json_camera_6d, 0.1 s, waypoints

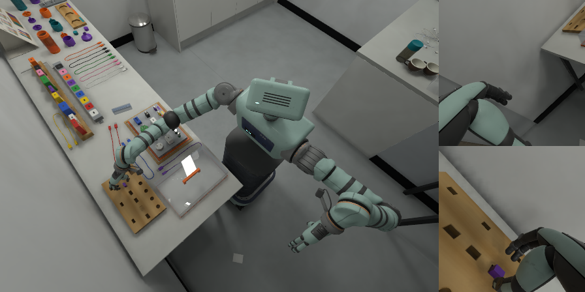R -459 179 952, -6 44 90, -74 58 -33, 37, tips 13 15 104, 20 65 105, 5 64 105. L 271 296 668, -6 44 90, 72 -60 34, 81, tips 13 10 103, 18 -89 104, 3 -90 105. Base. Camera 1019, 6 -44 -90
{"right": {"position": [-0.459, 0.179, 0.952], "rotation": [0.666, 0.686, -0.294, -0.744, 0.580, -0.332], "gripper": 0.037, "thumb": [0.013, 0.015, 0.104], "index": [0.020, 0.065, 0.105], "middle": [0.005, 0.064, 0.105]}, "left": {"position": [0.271, 0.296, 0.668], "rotation": [-0.691, -0.668, 0.277, 0.721, -0.603, 0.342], "gripper": 0.081, "thumb": [0.013, 0.010, 0.103], "index": [0.018, -0.089, 0.104], "middle": [0.003, -0.090, 0.105]}, "base": [0.000, 0.000, 0.000]}

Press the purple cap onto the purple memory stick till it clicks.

{"right": {"position": [-0.460, 0.182, 0.957], "rotation": [0.663, 0.687, -0.297, -0.746, 0.576, -0.334], "gripper": 0.031, "thumb": [0.013, 0.019, 0.104], "index": [0.020, 0.061, 0.105], "middle": [0.005, 0.060, 0.105]}, "left": {"position": [0.270, 0.297, 0.668], "rotation": [-0.690, -0.668, 0.279, 0.722, -0.603, 0.340], "gripper": 0.081, "thumb": [0.013, 0.010, 0.103], "index": [0.018, -0.089, 0.104], "middle": [0.003, -0.090, 0.105]}, "base": [0.000, 0.000, -0.001]}
